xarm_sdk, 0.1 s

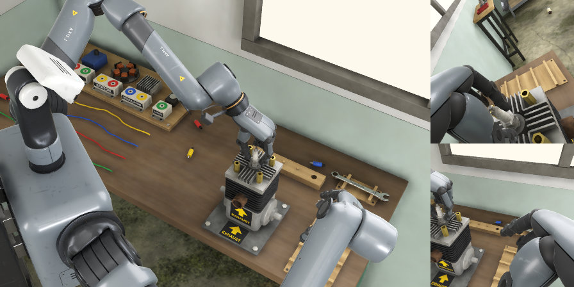R 514 -277 279, -27 49 -83, 88 48 0, 71, tips 16 -13 122, 29 105 124, 6 44 75, -13 40 66. L 523 -26 224, 1 -3 -100, -66 75 -3, 12, tips 17 -27 124, 25 -66 125, 6 -45 63, -14 -43 56. Base. Camera -32 -780 1219, 35 60 -72, 87 -48 2
right.set_servo_cartesian([514.3, -276.5, 279.5, -179.8, -34.3, 118.6])
right.set_gripper_position(629)
right.move_thumb(16.4, -13.2, 121.7)
right.move_index(29.0, 105.1, 123.8)
right.move_middle(5.6, 43.7, 74.9)
right.move_ring(-13.1, 40.2, 66.3)
left.set_servo_cartesian([522.7, -26.3, 223.8, -178.2, -0.8, -138.4])
left.set_gripper_position(110)
left.move_thumb(17.4, -26.6, 124.0)
left.move_index(25.2, -65.5, 125.0)
left.move_middle(5.6, -45.4, 63.2)
left.move_ring(-13.6, -43.1, 56.1)
base.move(0.0, 0.0, 0.0)

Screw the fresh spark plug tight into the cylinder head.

right.set_servo_cartesian([514.1, -276.5, 279.5, -179.9, -34.3, 118.6])
right.set_gripper_position(626)
right.move_thumb(16.5, -13.3, 122.1)
right.move_index(28.6, 105.3, 123.9)
right.move_middle(5.6, 43.7, 75.0)
right.move_ring(-13.3, 40.2, 66.4)
left.set_servo_cartesian([522.6, -26.7, 224.0, -178.2, -0.8, -138.5])
left.set_gripper_position(113)
left.move_thumb(17.5, -26.3, 123.9)
left.move_index(25.1, -66.4, 124.4)
left.move_middle(5.6, -43.4, 70.2)
left.move_ring(-13.6, -42.1, 61.1)
